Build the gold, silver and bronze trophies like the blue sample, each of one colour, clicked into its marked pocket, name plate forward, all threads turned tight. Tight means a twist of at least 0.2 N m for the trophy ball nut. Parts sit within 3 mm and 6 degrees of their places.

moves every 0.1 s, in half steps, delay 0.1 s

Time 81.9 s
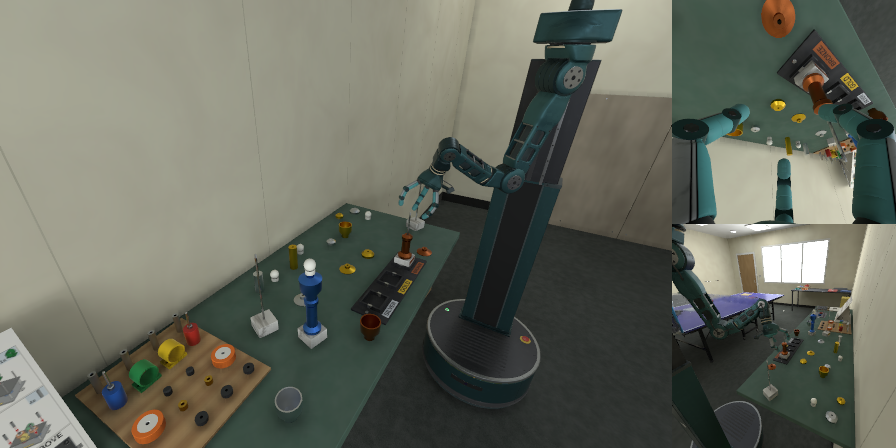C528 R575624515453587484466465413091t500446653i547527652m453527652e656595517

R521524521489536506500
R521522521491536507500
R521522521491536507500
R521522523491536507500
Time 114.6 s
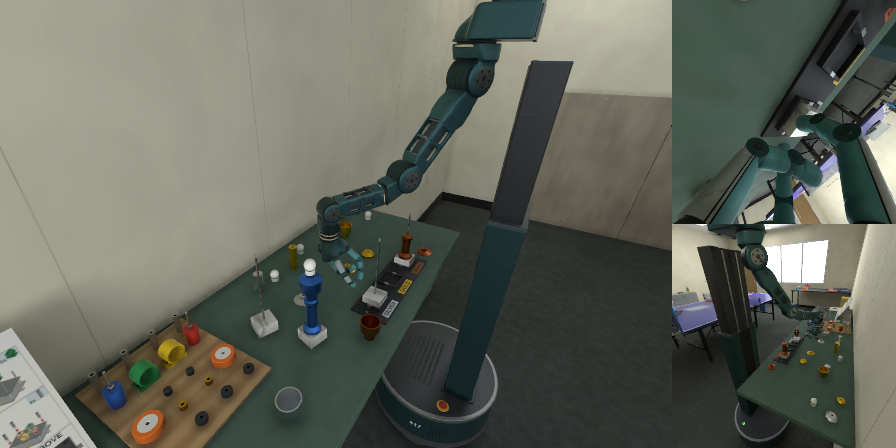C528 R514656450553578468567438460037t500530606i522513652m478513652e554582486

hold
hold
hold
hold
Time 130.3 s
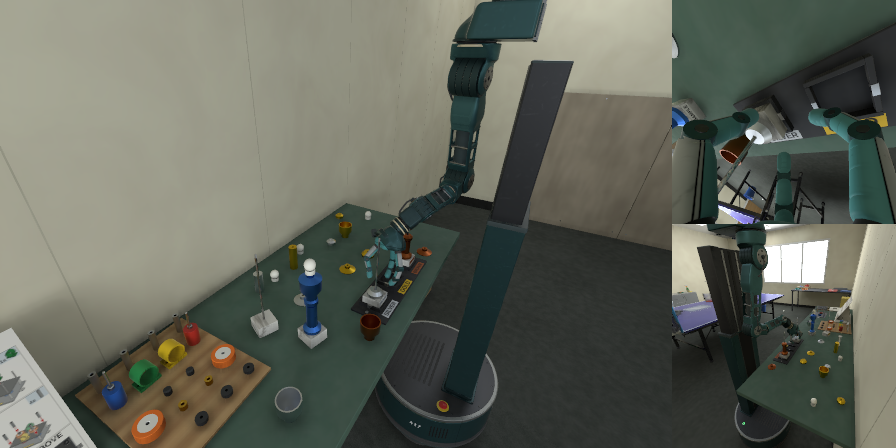C528 R540653453481593467598518494067t500458653i536521652m464521652e612596518

R448466536497518504500
R425460537497524504500
R410458531497526506500
R402460519497524506500
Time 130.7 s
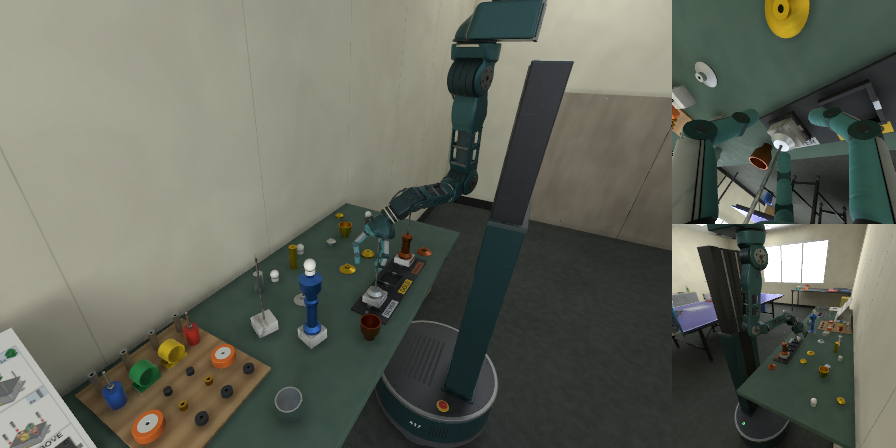C528 R528646460474591468596520480067t500458653i536521652m464521652e614596515

R396460506499524504500
R395460496499524504500
R396460490499522504500
R397460488500522502500
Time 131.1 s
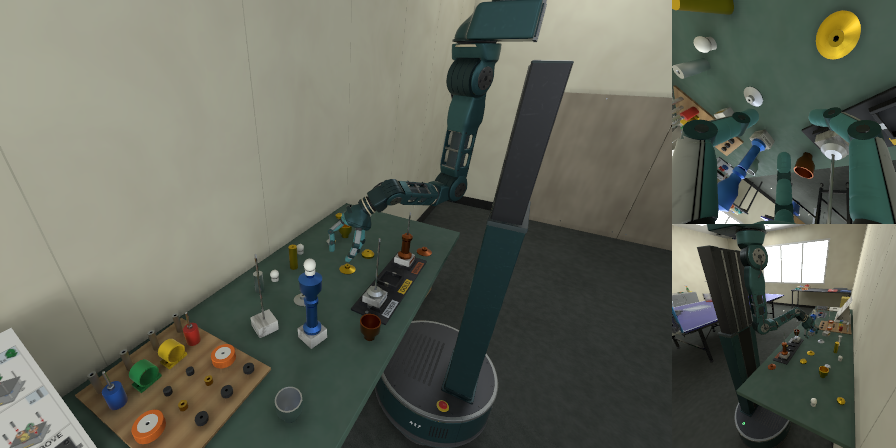C528 R506637461466590472590522464067t500458653i536521652m464521652e601598505

R396458490500522502500
R399456488500522502500
R399456488500522502500
R399456488500522502500
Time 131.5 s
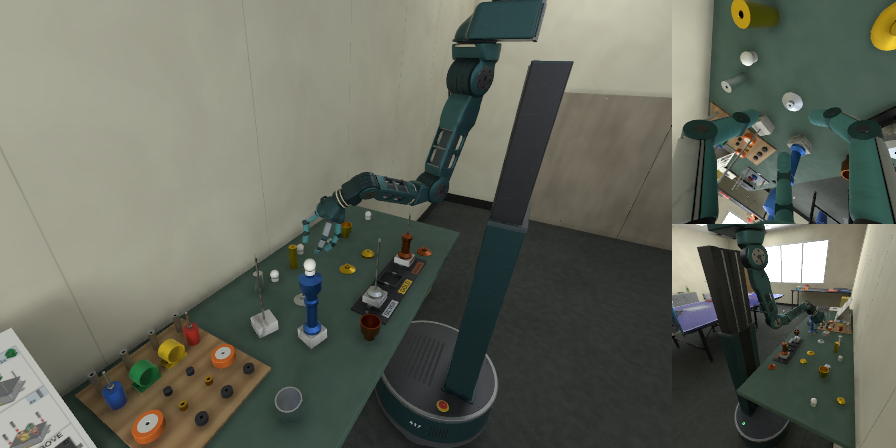C528 R484629459462589477584523450067t500458653i536521652m464521652e581595495

R399456488500522502500
R401454489500520502500
R400452491500520502500
R402452491500520502500
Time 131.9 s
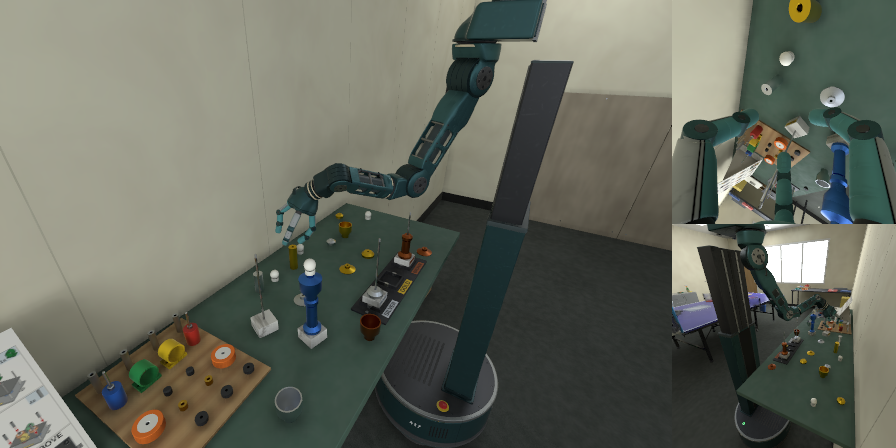C528 R463619457458589483575523438067t500458653i536521652m464521652e561586485

R408454492498520502500
R424460494498516502500
R444470497500512502500
R466482497500508500500
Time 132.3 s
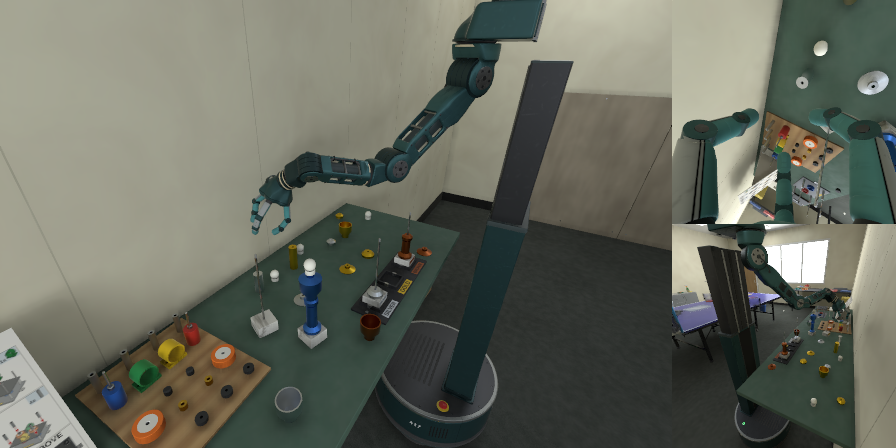C528 R445611455455588487566523428067t500458653i536521652m464521652e544571478

R486490498
R498496500
hold
hold
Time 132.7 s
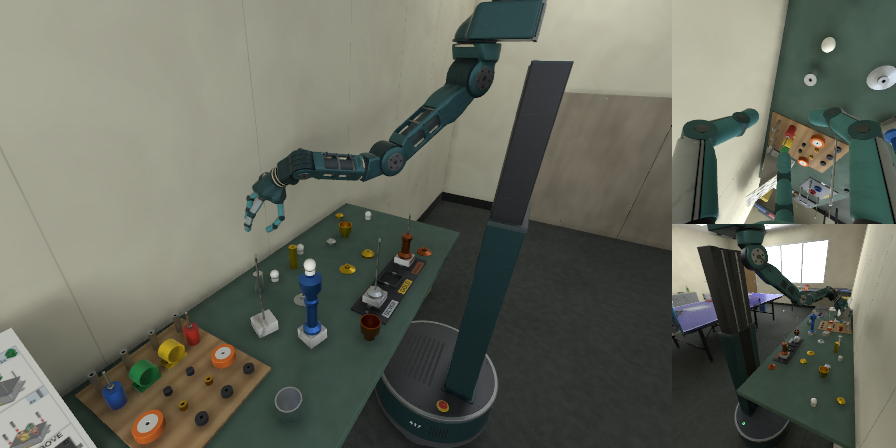C528 R442609455455589489564523427067t500458653i536521652m464521652e539565476

R500504500
R500514500e502514500
R500526500e502530500
R500538500e502544500
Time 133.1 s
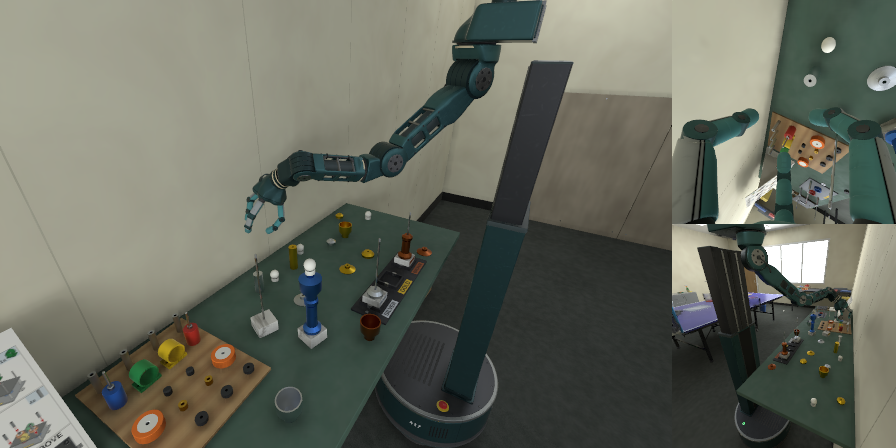C528 R442612455455588488564523427067t500458653i536521652m464521652e539568477

R500548500e502548500
R500560500e502548500
R500558500e502546500
R500546500e502546500
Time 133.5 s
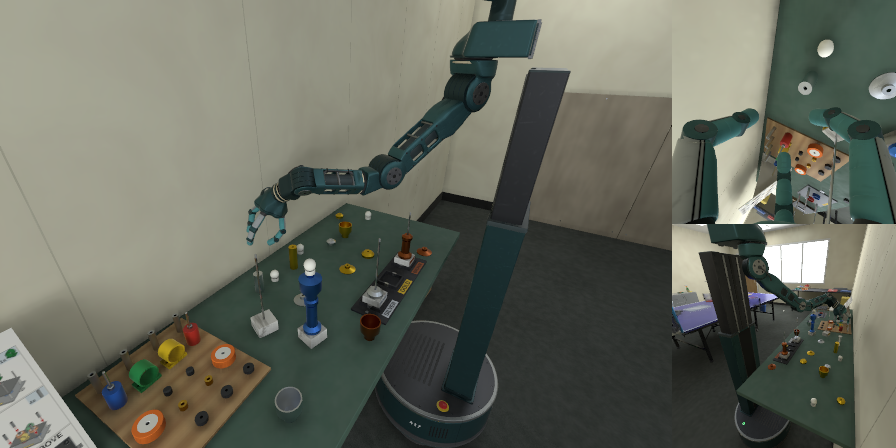C528 R442622455455589488564523427067t500458653i536521652m464521652e539576477

R500544500e502546500
R500544500e502546500
R500544500e502546500
R500542500e502546500
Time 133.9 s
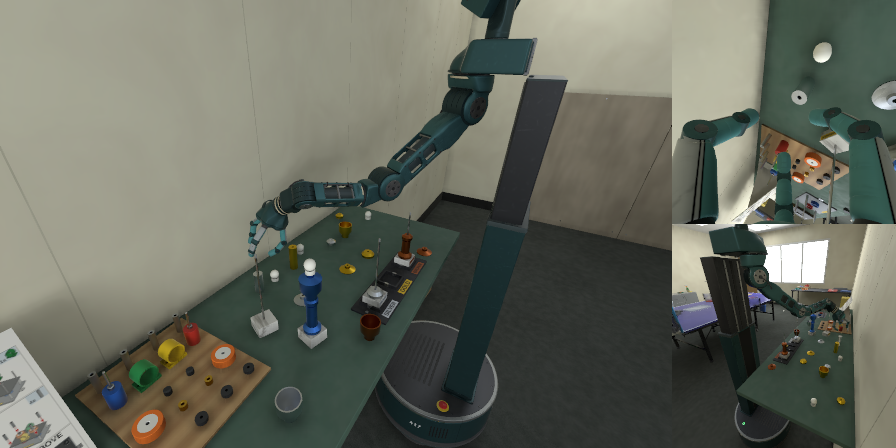C528 R442631455455588488564523427067t500458653i536521652m464521652e539585477

R500546500e502546500
R500546500e502546500
R500540502e502546500
R500528502e500542500
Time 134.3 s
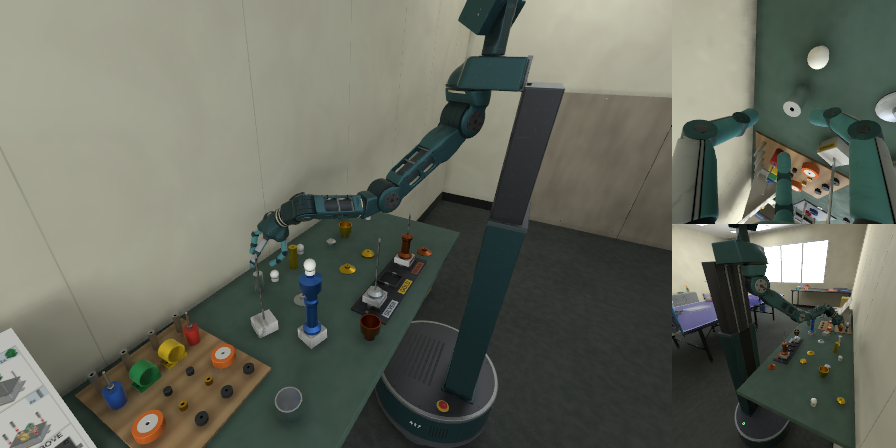C528 R442641455455588488564523427067t500458653i536521652m464521652e539595477

R500514500
R500504500
hold
hold
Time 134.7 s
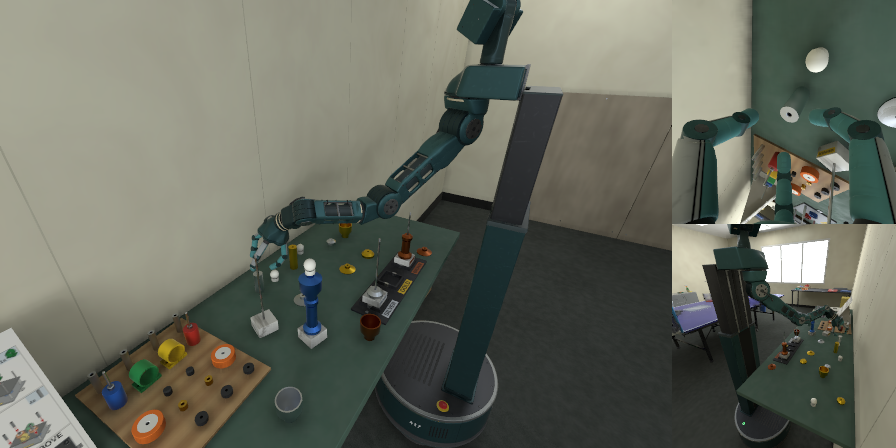C528 R442644455455588488564523427067t500458653i536521652m464521652e539600477

hold
R502512500
R502522500
R502524500500500502500
R500518500
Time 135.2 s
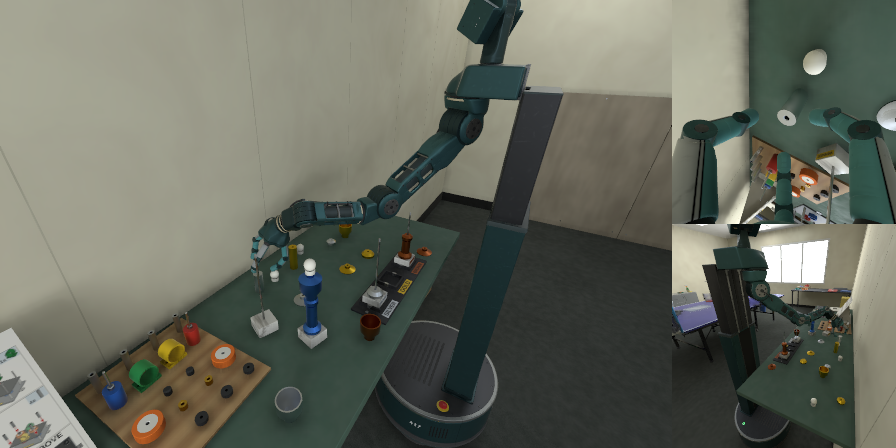C528 R442646455455589488564523427067t500458653i536521652m464521652e539600477

R500514500
hold
R500502500
hold
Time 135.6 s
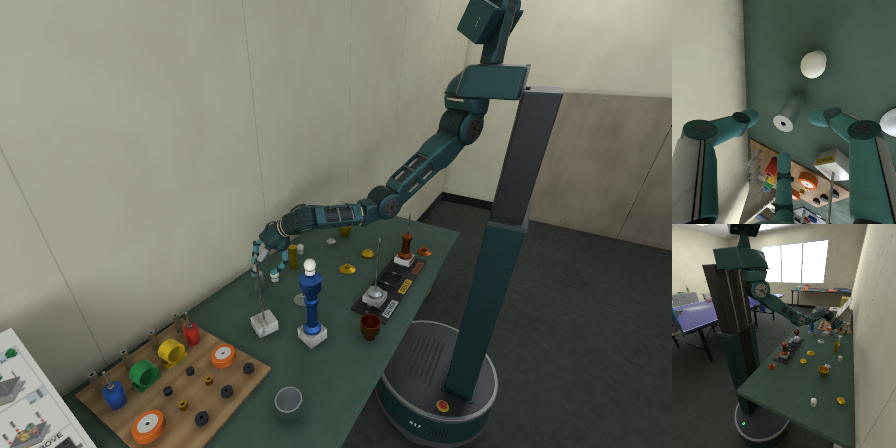C528 R442649455454588488564524427067t500458653i536521652m464521652e540601477

hold
R500514500t500506500i496498500m504498500
R500528500
R498536500t500506500i496498500m504498500
R498536502t500504500i496498500m504498500
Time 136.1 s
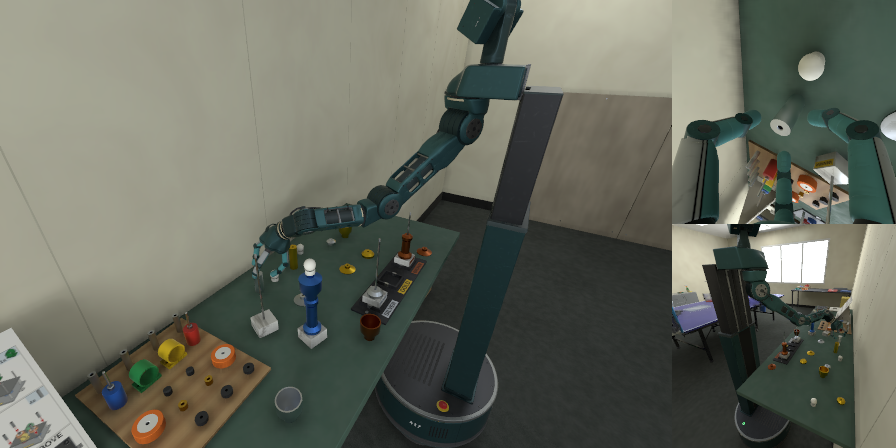C528 R442652455454588488564524427061t500462653i534520652m466519652e540601477

R500532502t500503499i497498499m503498499
R500524500t500509497i490494497m510494497
R500512500t500502500i499499500m501499500
R500504500t500506499i492496498m507496498
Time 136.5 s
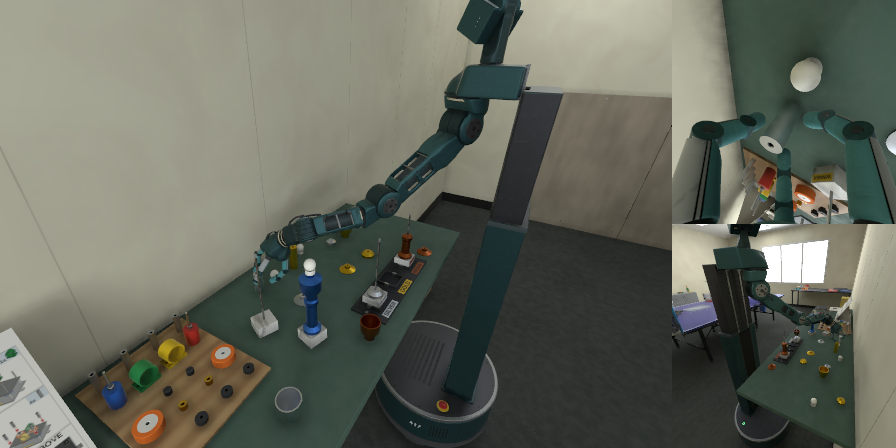C528 R442658455454588488564524427049t500468652i529517651m472516651e539599476

Rt500496502i503502502m497502502
R502502500500500498500t500496501
hold
hold
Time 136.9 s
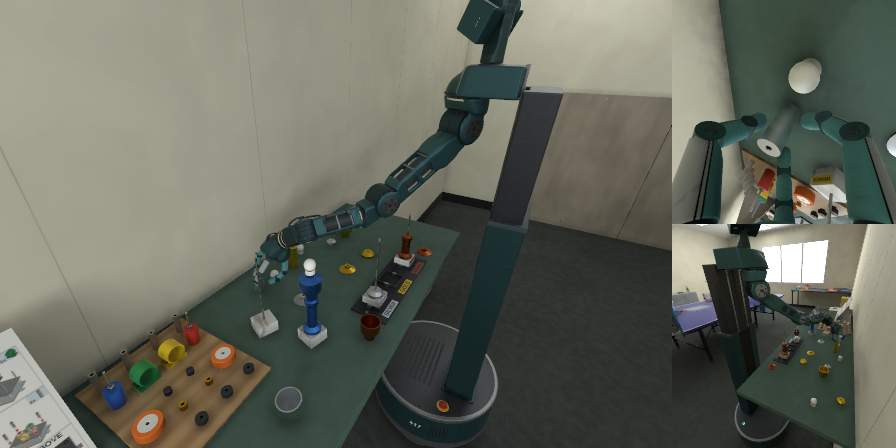C528 R442659455455588488564523427049t500467653i528516652m472516652e538599476

Rt500503500i497498500m503498500
Rt500509500i492495500m508495500
Rt500512500i489494500m510494500
Rt500503499i495497498m504497498
Rt500508497i489494495m511494495
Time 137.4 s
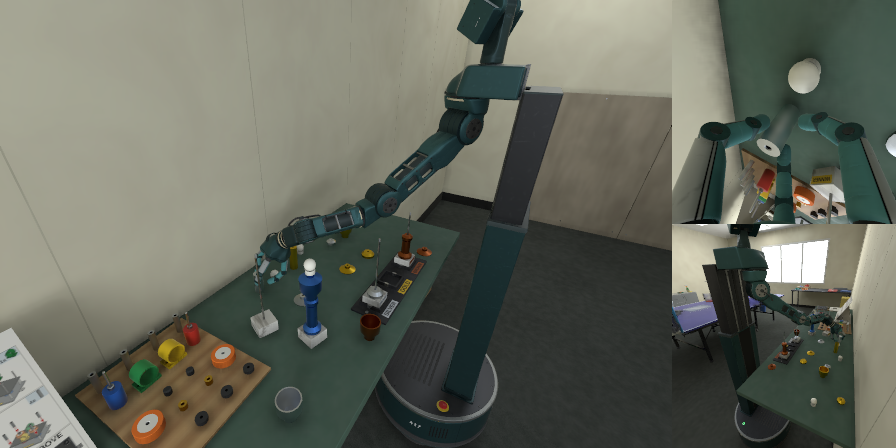C528 R442659455455588488564523427035t500474653i523513653m478513653e538599476

Rt500514493i484491491m518490490
Rt500518492i482489490m520488489
Ri488493493m518489490
R500496500t500517493i493496497m519489491
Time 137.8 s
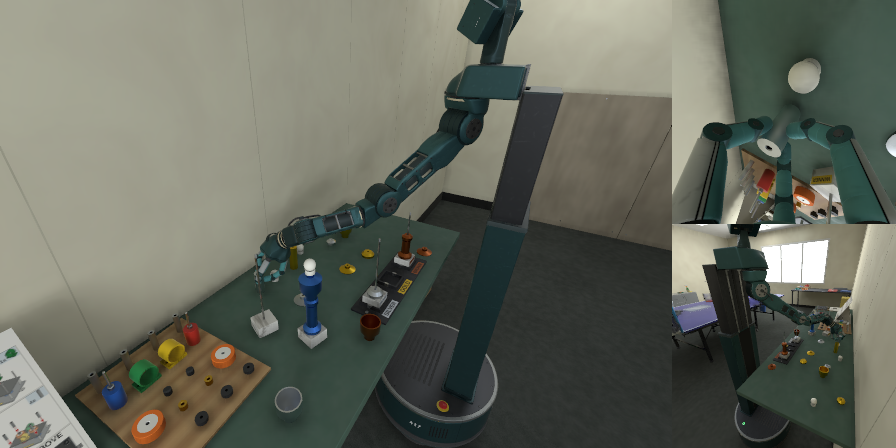C528 R442659455455588488564523427022t500476652i510506647m481511651e538599476

R500482500t500515494i496498498m516490492
R500470500t500512495i499499500m512492494
R500464500m513492494
R500466500m512491494
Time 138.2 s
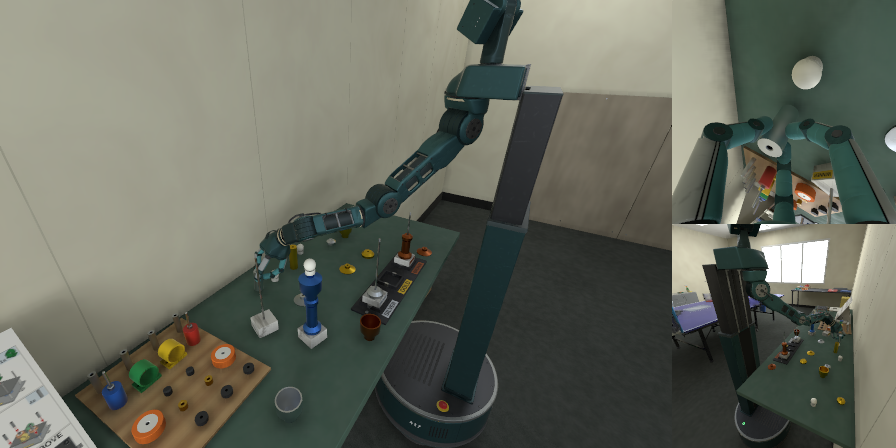C528 R442656455455588488564523427022t500476652i509505647m481511651e539599476

R500478500i499498499m512491494
Ri498498499m512491494
Ri498498499m512491494
Ri499498499m512490494
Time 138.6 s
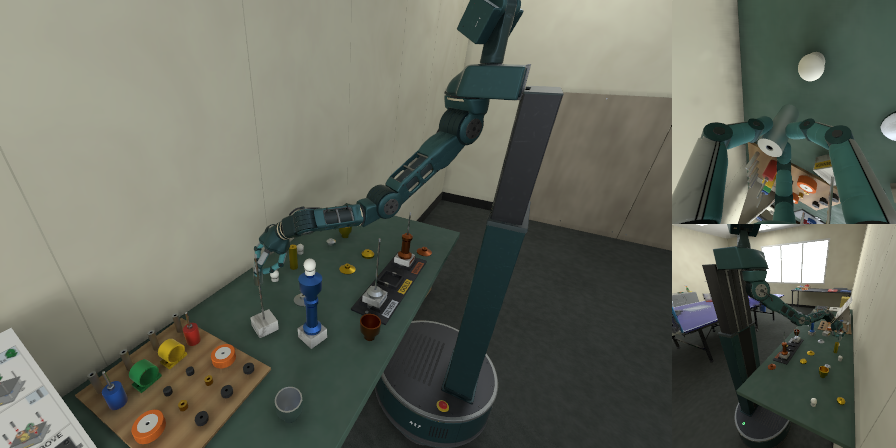C528 R442651455455588488564523427022t500476652i510506647m481511651e539600477

Ri499498499m512490494
R500492500i499498499m512490494
R500480500i499498499m512490494e500482500
R500466500i499498499m512490494e500464500
R500452500i499498499m512489494e500456500
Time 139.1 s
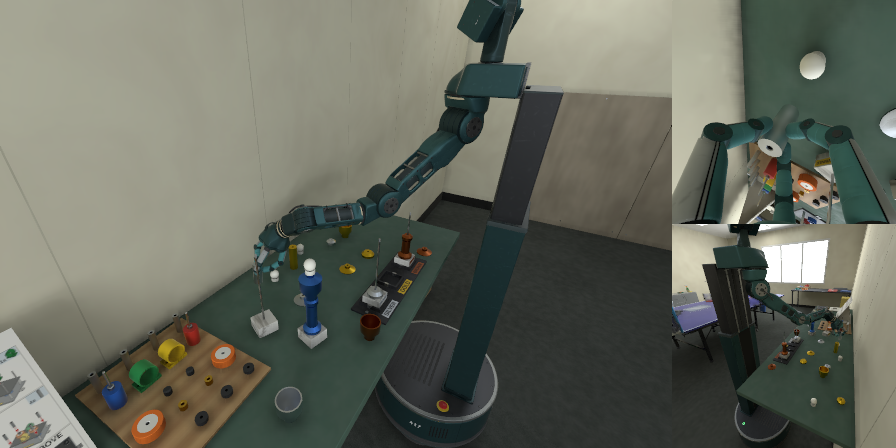C528 R442648455455588488564523427022t500476652i510506647m481511652e539599477

R502448502i499498499m512489494e502458500
R500448500i499497499m511489494e502458500
R500454500i499497499m511489494e500458500
R500458500i499497499m511489494e500458500
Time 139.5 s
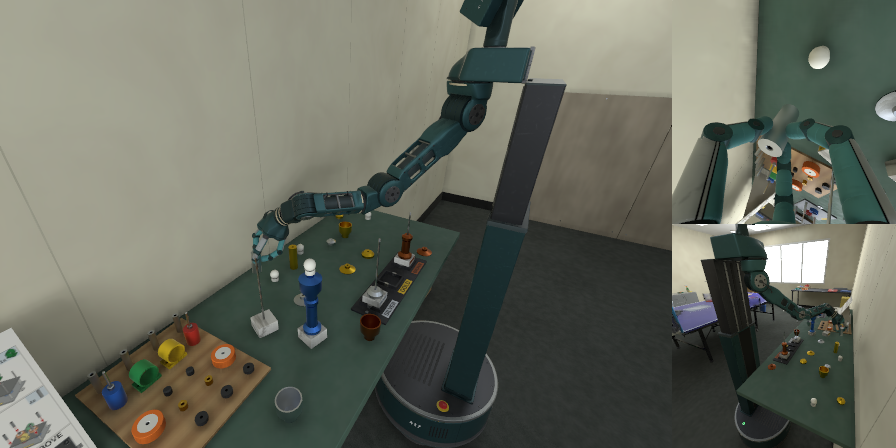C528 R442637455455588488564523427022t500476652i510506647m481511652e539588477

R500458500i499497499m511488494e500458500
R500462500i499497499m511488494e500458500
R500458500i499497499m511488494e500458500
R500458500i499497499m511488493e500458500
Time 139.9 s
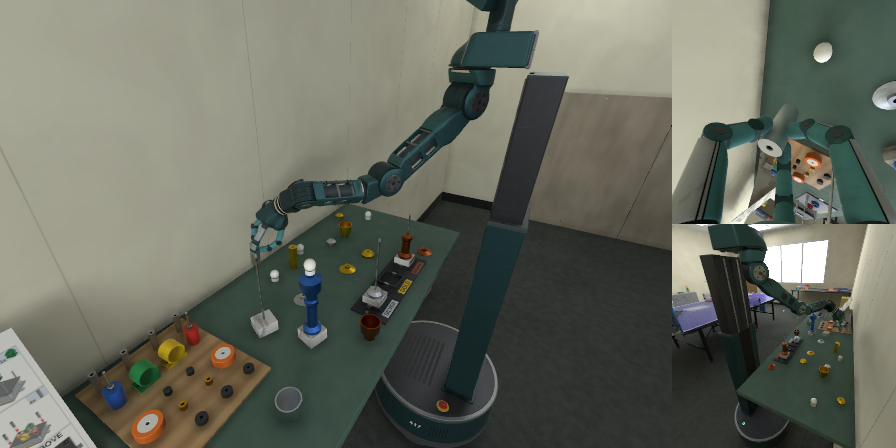C528 R442629455455588488564523427022t500476652i510506647m481511652e539581477

R500458500i499497499m511488493e500460500
R500462500i499497499m511488493e502462500
R500462500i499497499m511488494e502462500
R502466500i499497499m511488494e502460500
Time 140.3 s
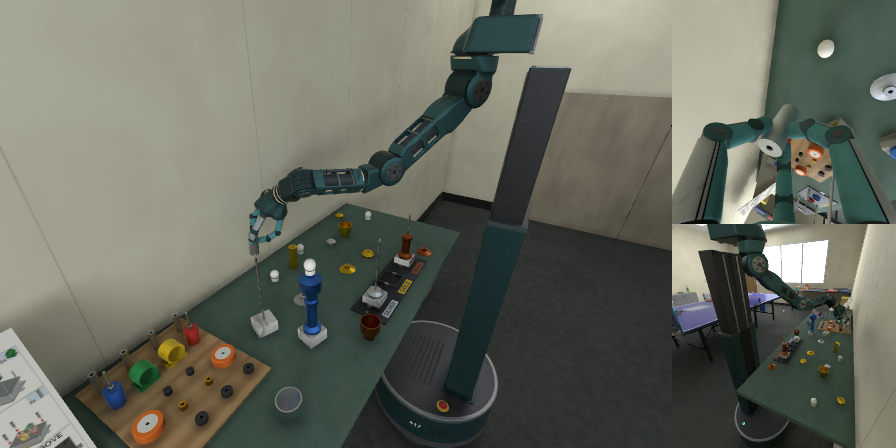C528 R442621455455588488564523427022t500476652i510506647m481511652e539573477

R502474500i499497499m510488494e500460500
R500488500i499497499m511488493e500476500
Ri500497499m511487493e500492500
R500500502i500497499m510487494
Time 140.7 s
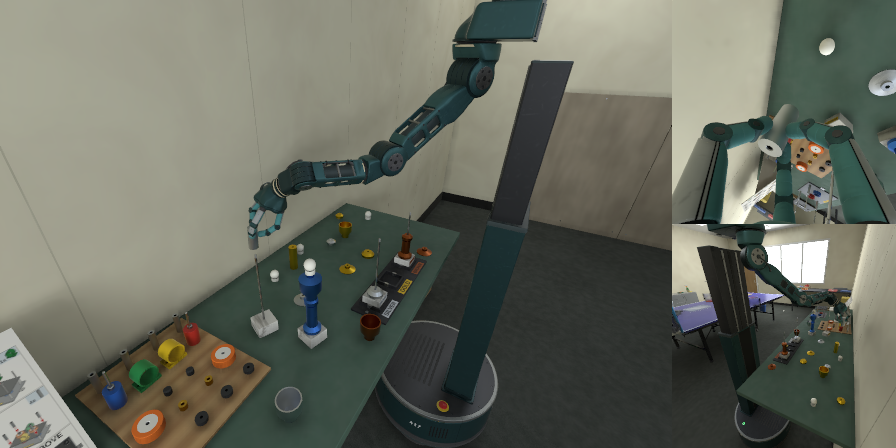C528 R442617455455588488564523427022t500476652i510506647m481511652e539565477

Rt500513495i500497499m510487494
Ri499497499m511487493
R502498500i499497499m511487493
R517494495t500514494i499496499m511486493
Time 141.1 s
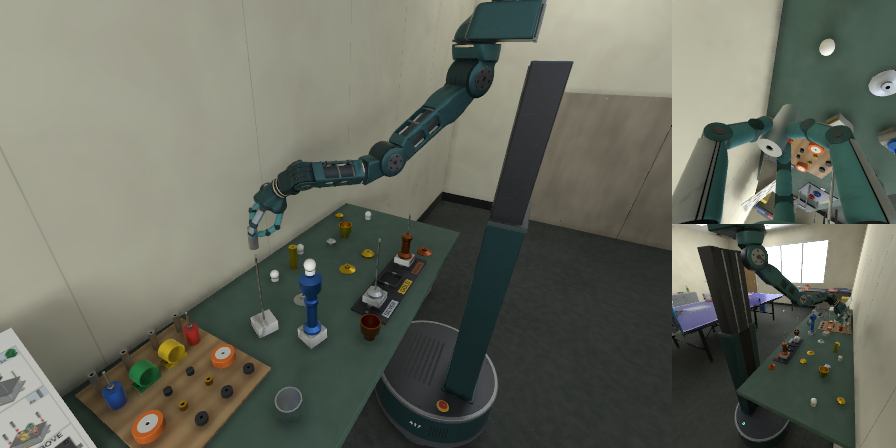C528 R442617455455588488564523427022t500476652i510506647m481511652e539566477

R538488488502498500500i498496499m512486493
R564482482502494500500i498496498m512486492
R582476480502492500500t499516493i497495497m513485491
R594472480502490500500t499517492i495494496m515483490
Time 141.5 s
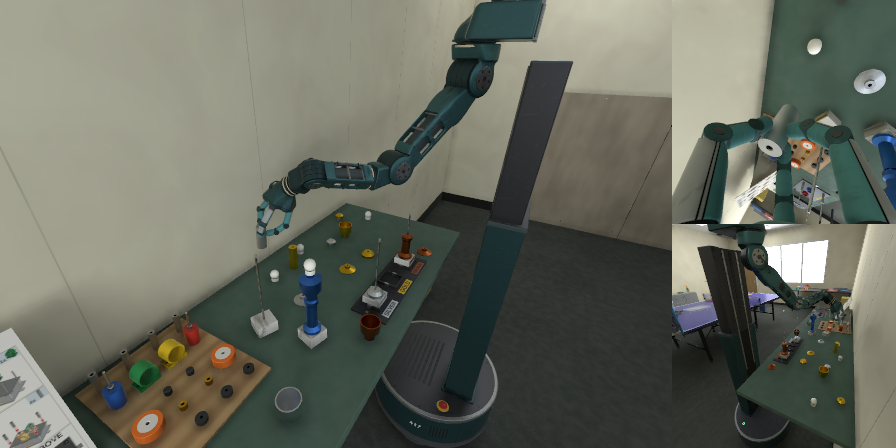C528 R451614453455588488566524429022t500476652i510506647m481511652e546572477

R598470479502490500500t499518492i494494496m516483490
R600470479500490500500i495494496m516483490
R598470481500490500500i495494496m516483490
R598470481500488500500i495494496m516483490
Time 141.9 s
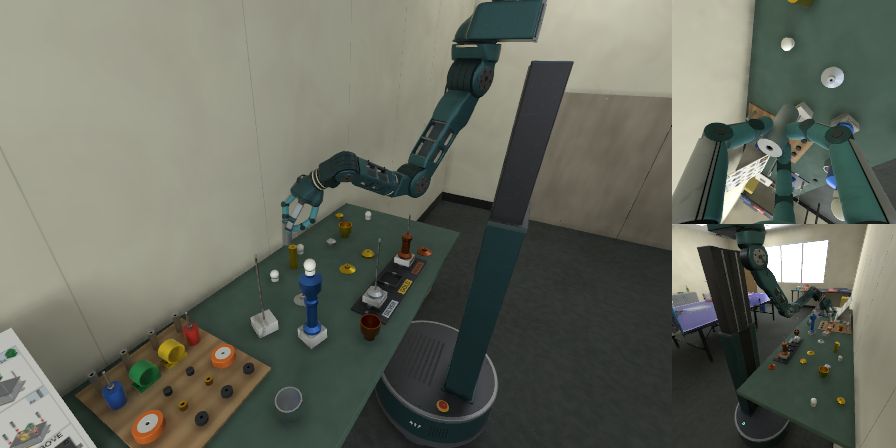C528 R472608448455588485571525434021t500476652i509505647m481511652e560583479

R598468481500488500500i495494497m516483490
R600468483500488500500t499518492i495494497m516482490
R600468483500488500500t499518492i495494497m515482490
R600470483500488498500t499518492i495494496m515482489
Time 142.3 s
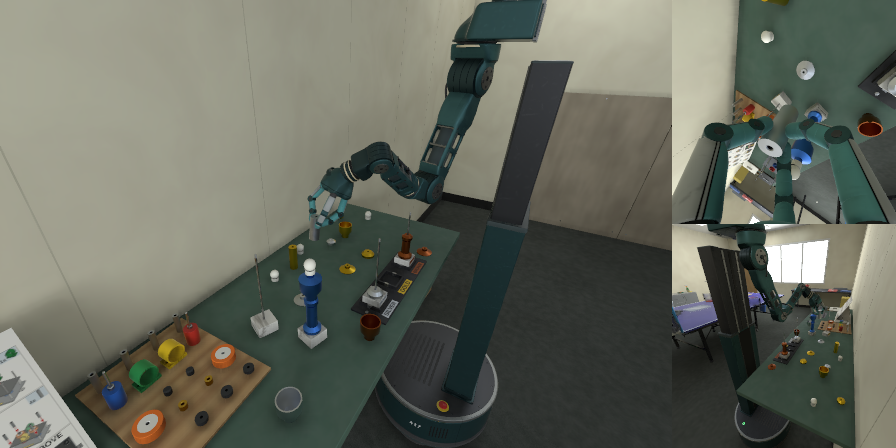C528 R493601445456588482576526440021t500476652i509505647m481511652e572590481

R600470483498488498500t499517492i495494496m515482489
R600470483498486498500t499517492i496494496m515482489
R599470485498486500500t499517492i496494496m515482489
R597474487500486500500t499518492i496494496m515482489
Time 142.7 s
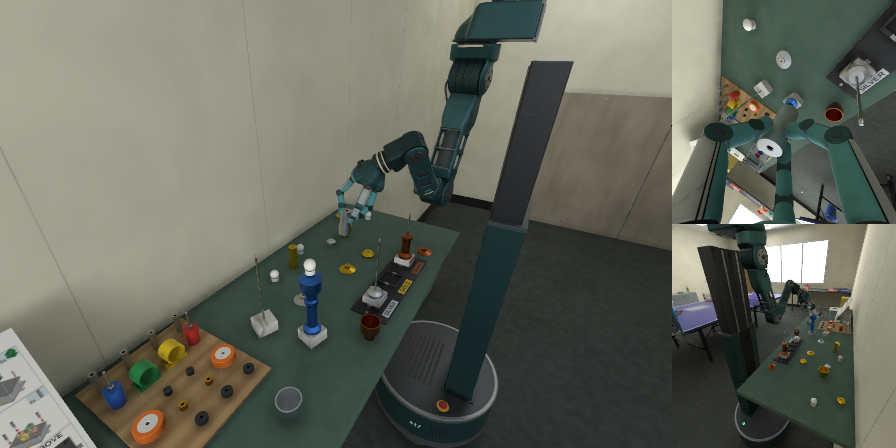C528 R514595441458588477581525447021t500476652i509505647m481511652e582593483

R593478486500486498500t499517492i496494496m515482489
R576490490500488498500t499517492i496494496m515482489
R558502493500490498500t499517492i496494497m515482490
R533514497500494498500t499517492i496494497m515482490
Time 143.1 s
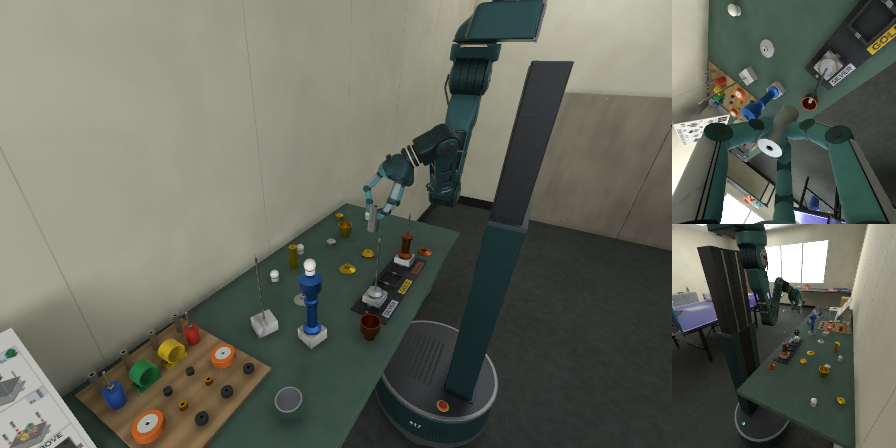C528 R532591439460588473586525455021t500476652i509505647m481511651e589595484

R512518498t499517492i496494497m515481490
R502514498t499517492i496494497m515481490
R500508498500498498500t499518492i496494497m515481490
Rt499518492i497494497m515481489
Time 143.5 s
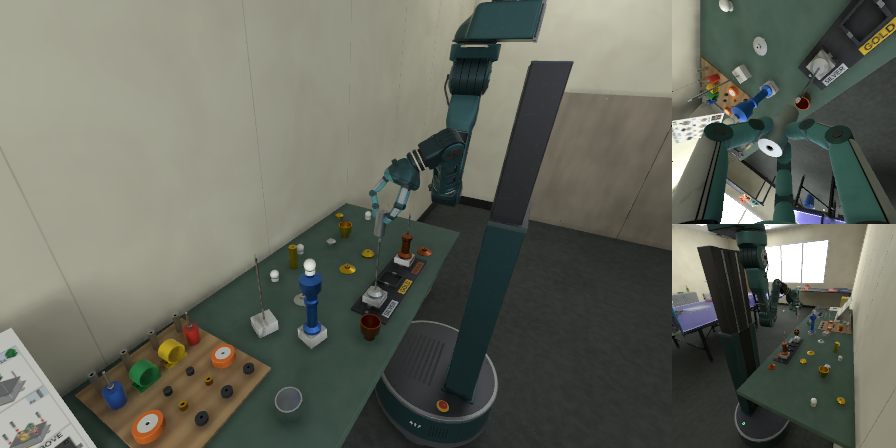C528 R535594438461588472587524456021t500476652i509505647m481511652e592596487

Rt499517492i497494497m515481489
Rt499517492i497494497m515481489
Rt499517492i497494497m515481489
Rt499518492i497494497m515481489
Rt499518492i497494497m515481489
R500500502t499517492i497494497m515481489
R501506506503500496500t499517492i497494497m515481489
R502512512505500493500t499517492i497494497m515481489
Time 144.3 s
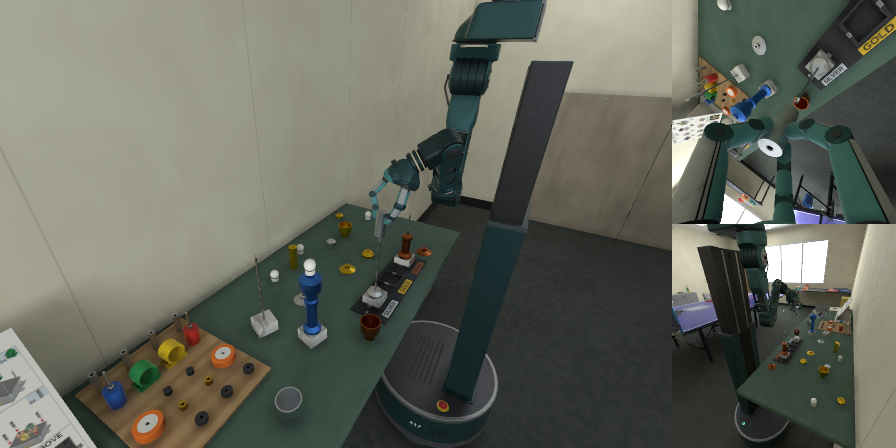C528 R535595439462588472587524457021t500476652i509505647m481511652e592596488

R502518510t499518492i497494497m515481489
R501518506503500496500t499518492i497494497m515481489
R499518504t499517492i497494497m515481489
R500514502t499517492i497494497m515481489
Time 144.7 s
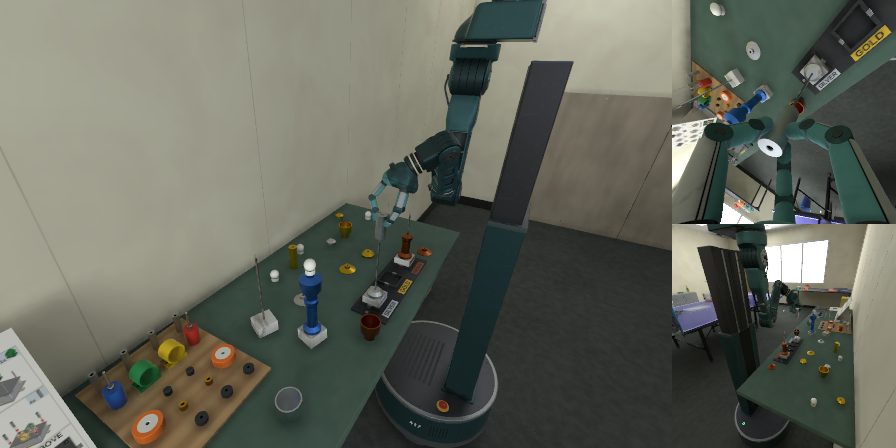C528 R535598440466590475588521458021t500477652i509505647m481511652e592596489

R500510500t499517492i497494497m515481489
Rt499518492i497493497m515481489
Rt499518492i497493497m515481489
Rt499517492i498493497m515481489
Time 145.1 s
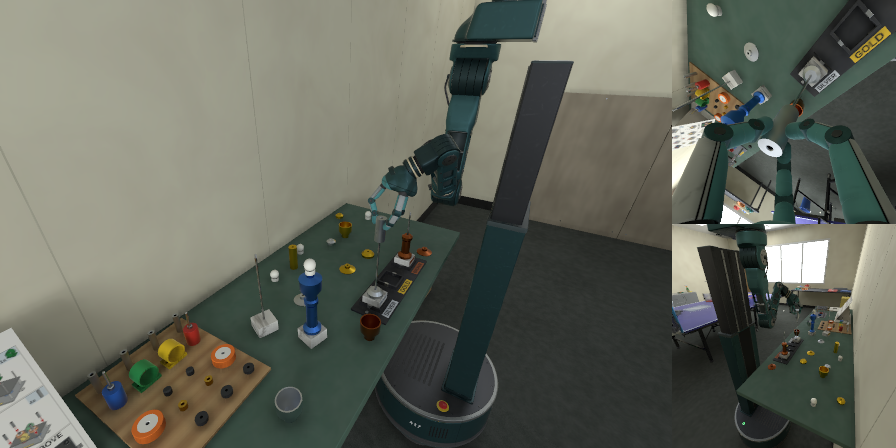C528 R535600440466591475588521458021t500477652i509505647m481511652e593596490

R500502500t499517492i498493497m515481489
R500516500t499517492i498493497m515481489
R498534500t499518492i498493497m515482489
R498554500t499518492i498493497m515482489
R500570500t499517492i498493497m515482489
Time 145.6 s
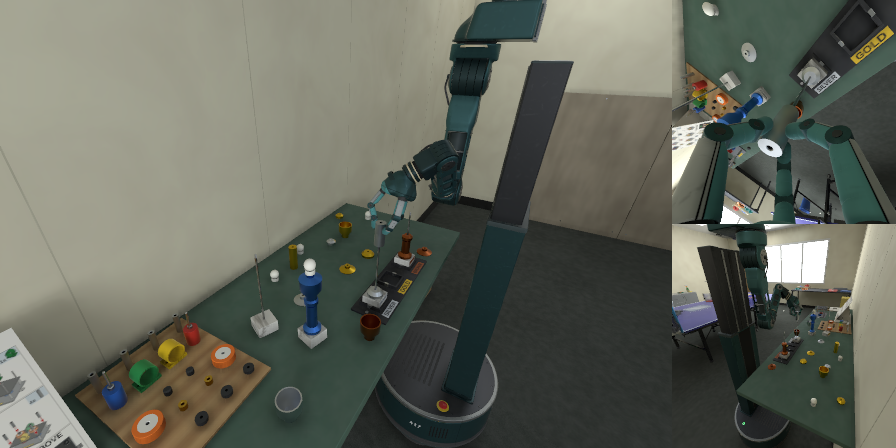C528 R535607440466591475588521458021t500477652i509505647m481511652e595597494

R500584500t499517492i498493497m515482489
R500592500t499517492i498493497m515482489
R500596500t499517492i498493498m515482490
R500594500t499517492i498493498m515482490
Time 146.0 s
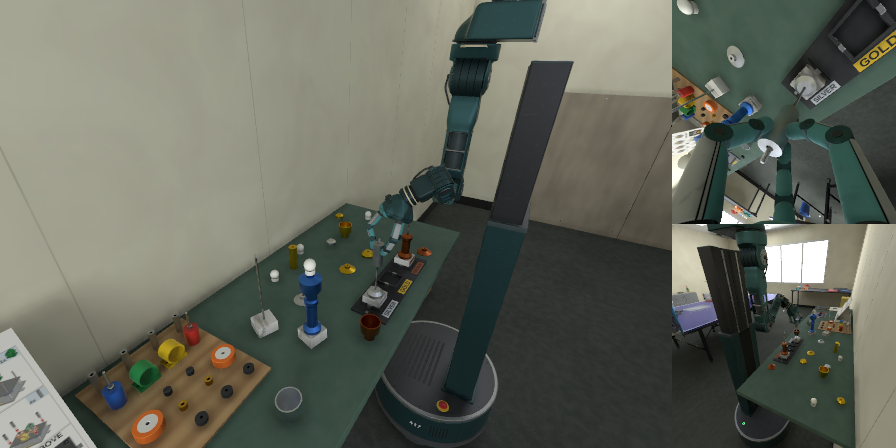C528 R535623440466591475588521458021t500476652i509505647m481511651e598598501

R502586500t499517492i498493498m515482490
R502574500t499518492i498493497m515482489
R500556500t499518492i498493497m515482489
R500538500t499517492i498493497m515482489
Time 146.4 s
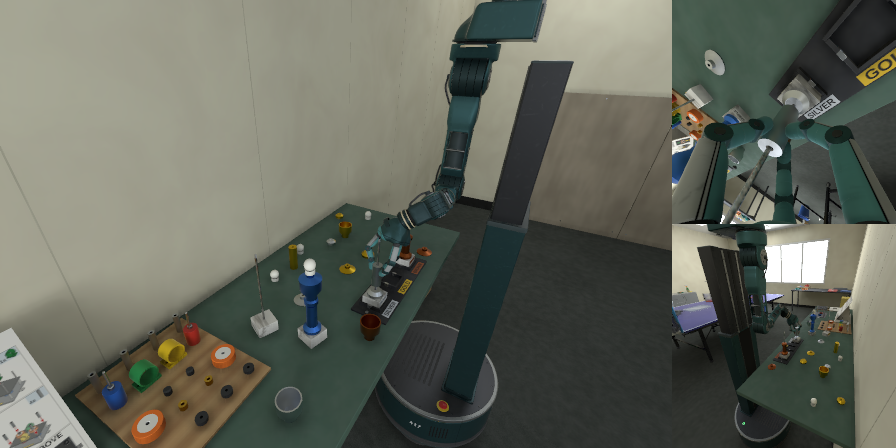C528 R535640440466591475588521458021t500477652i509505647m481511652e601598505

R500518500t499517492i498493497m515482489
Rt499517492i499493497m515482489
R500500500t499517492i499493498m515482490
Rt499517492i499493498m515482490
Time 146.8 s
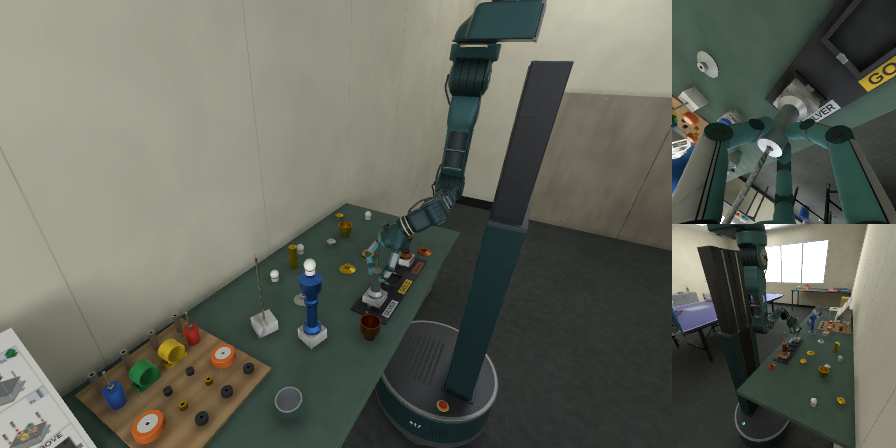C528 R535644440466591475588521458021t500476652i510506647m481511651e601598506

Rt499514494i498495498m514488492
Rt500505498i500498499m505494497
Rt500499500i501500500m499500500
Rt500499500i501501500
Rt500499500i502501501m499501500
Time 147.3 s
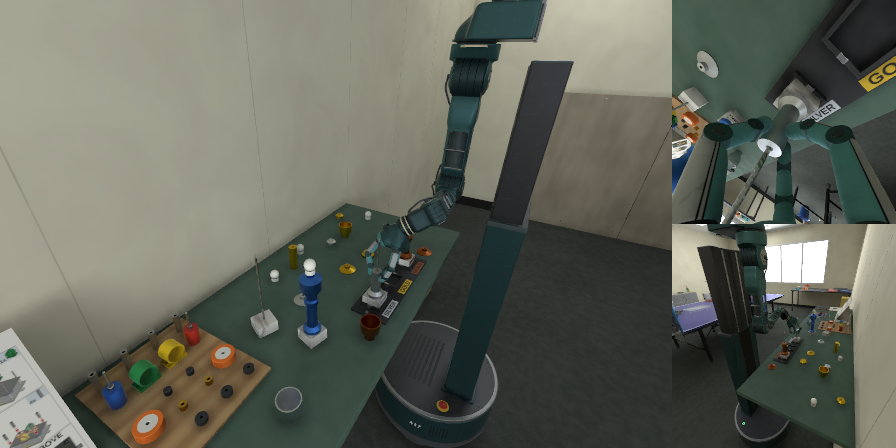C528 R535644440466591475588521458023t500475652i510506647m480512652e601598506

Rt500498500i503502501m499501500
Rt500495500i507504502m496502500
Rt500492500i512507503m493504500
Rt500495500i513507504
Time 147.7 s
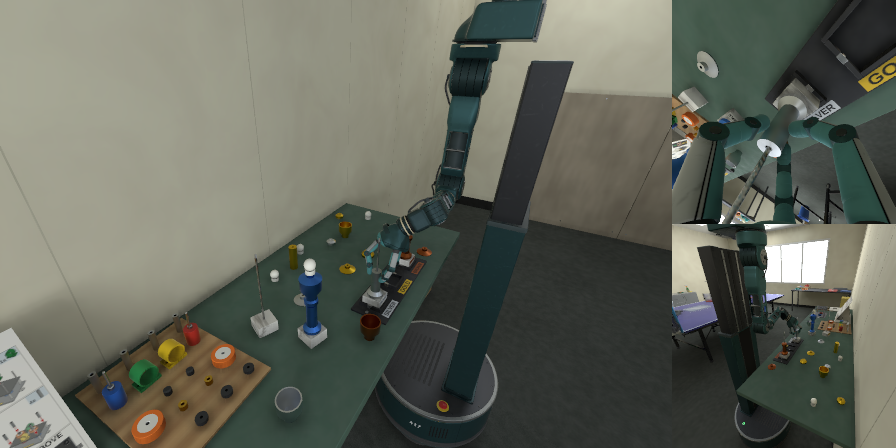C528 R535644440466591475588521458032t500471652i515509648m477513652e601598506

Ri510506503
R502498502i507504502
R514496512
R531492523
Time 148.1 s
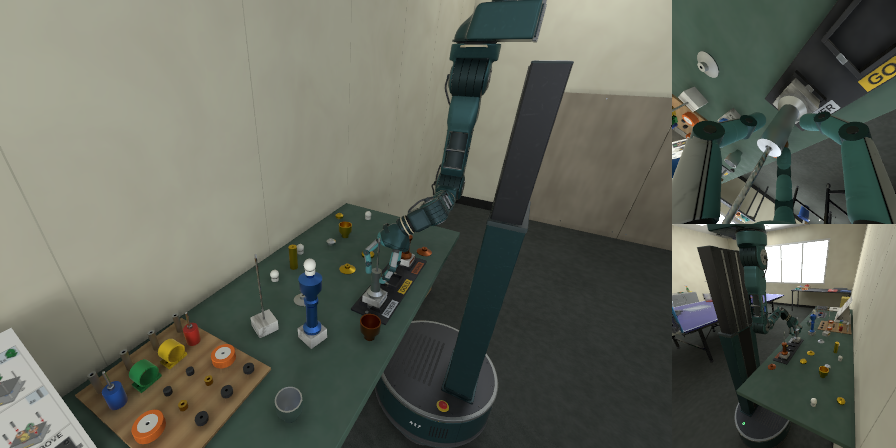C528 R535644441466591475588521457048t500467652i527515652m472516652e601598506

R543490533
R547490536
R533494535500504498500
R515498537501510496500
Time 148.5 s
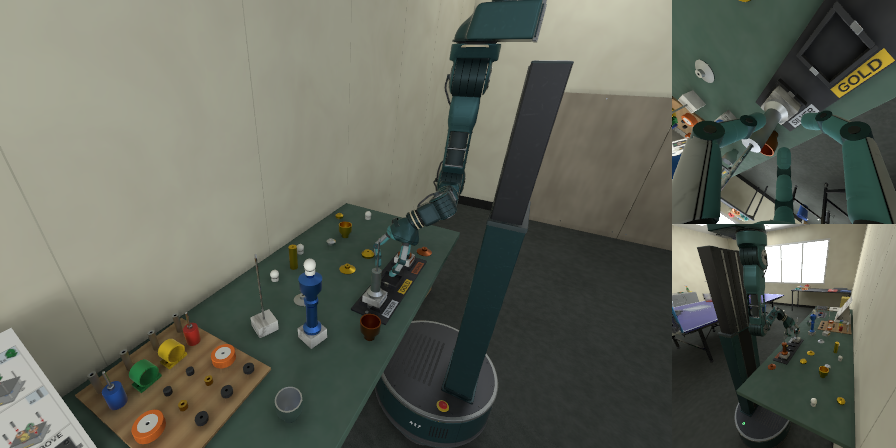C528 R544642447466590475588521457049t500467652i528516652m471516652e604597514

R492504549502518490500
R476508565504526486500
R460512577504530486500
R449514583504534486500
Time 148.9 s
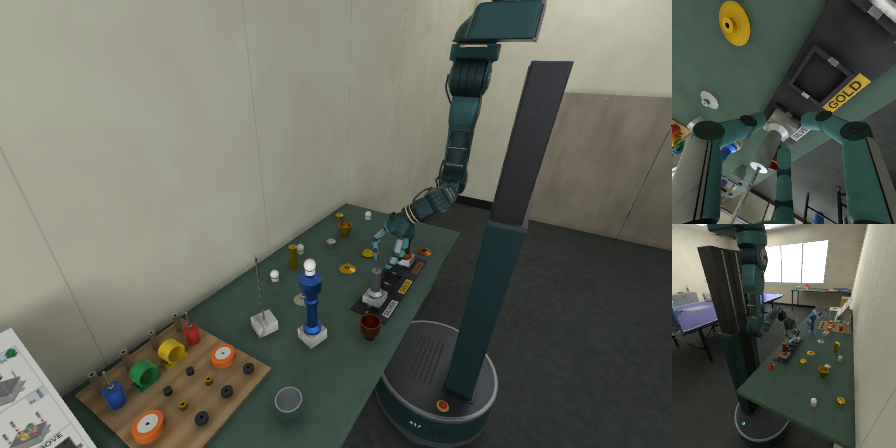C528 R541643459469593481582516445049t500467652i528516652m471516652e607597517

R442514588504536486500
R438514590506536487500
R438514590506534487500
R436514589504534488500
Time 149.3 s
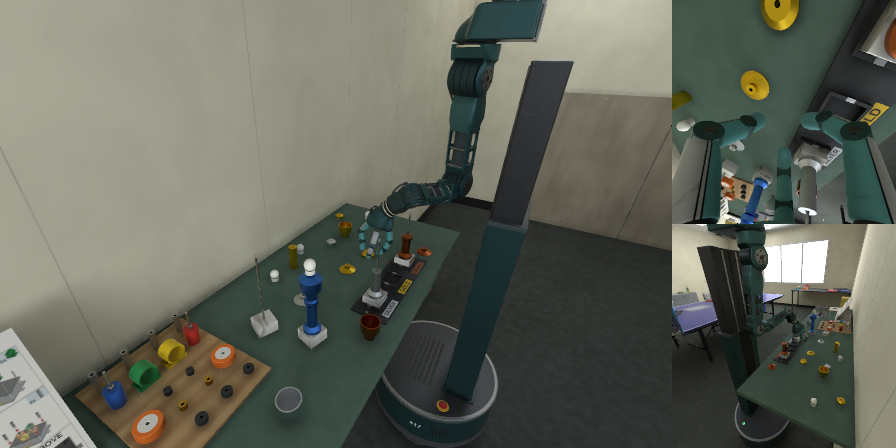C528 R530646478475596490567510427049t500467652i528516652m471516652e608597512

R436514589504534488500
R437514591504534486500
R437512591504532486500
R437512591504532488500
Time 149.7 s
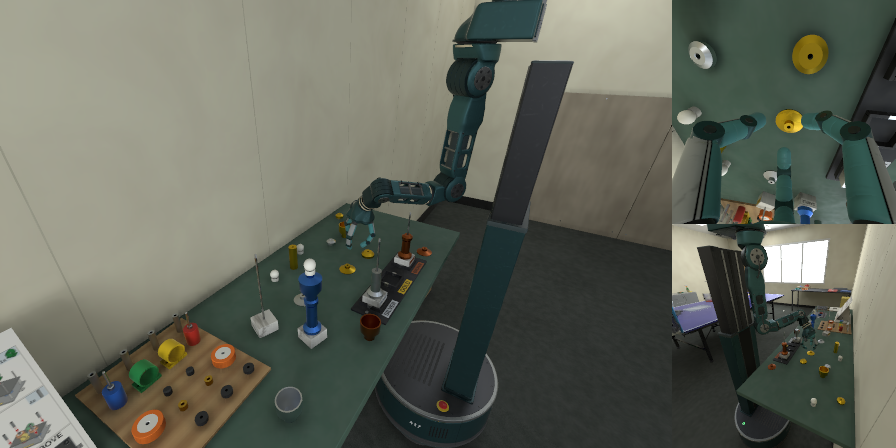C528 R517649497483599497548505413049t500467652i528516652m471516652e599598504

R437512593502532488500
R439512594502532488500
R442512588502532486500
R449512581500530486500
